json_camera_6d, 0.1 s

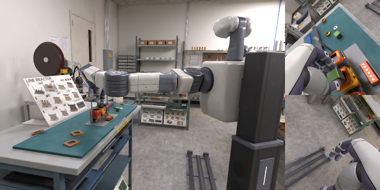R 659 -133 1377, -1 98 18, -31 -18 93, 66, tips 15 6 125, 24 87 126, 6 87 126, -9 40 66, -21 39 60. L -259 45 1091, -2 98 21, -23 20 -95, 19, tips 15 -31 124, 21 -65 125, 3 -66 125, -12 -61 122, -27 -62 109. Base. Camera 1223, 2 -98 -18
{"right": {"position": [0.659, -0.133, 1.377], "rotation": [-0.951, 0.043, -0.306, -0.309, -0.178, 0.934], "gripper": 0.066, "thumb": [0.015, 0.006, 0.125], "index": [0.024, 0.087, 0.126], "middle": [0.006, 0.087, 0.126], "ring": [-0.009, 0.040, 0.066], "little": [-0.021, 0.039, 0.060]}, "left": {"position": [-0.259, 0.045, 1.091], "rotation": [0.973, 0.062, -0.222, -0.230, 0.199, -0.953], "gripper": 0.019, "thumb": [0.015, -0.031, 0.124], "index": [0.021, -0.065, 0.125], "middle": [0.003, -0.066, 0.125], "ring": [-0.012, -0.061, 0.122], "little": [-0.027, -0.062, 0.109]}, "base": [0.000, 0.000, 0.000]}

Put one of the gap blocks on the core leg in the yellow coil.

{"right": {"position": [0.659, -0.133, 1.377], "rotation": [-0.951, 0.043, -0.306, -0.308, -0.178, 0.934], "gripper": 0.066, "thumb": [0.015, 0.006, 0.125], "index": [0.024, 0.088, 0.126], "middle": [0.006, 0.087, 0.126], "ring": [-0.010, 0.040, 0.065], "little": [-0.021, 0.039, 0.059]}, "left": {"position": [-0.259, 0.048, 1.091], "rotation": [0.973, 0.062, -0.221, -0.229, 0.199, -0.953], "gripper": 0.005, "thumb": [0.015, -0.044, 0.120], "index": [0.021, -0.056, 0.122], "middle": [0.004, -0.060, 0.123], "ring": [-0.012, -0.061, 0.122], "little": [-0.027, -0.062, 0.109]}, "base": [0.000, 0.000, 0.000]}
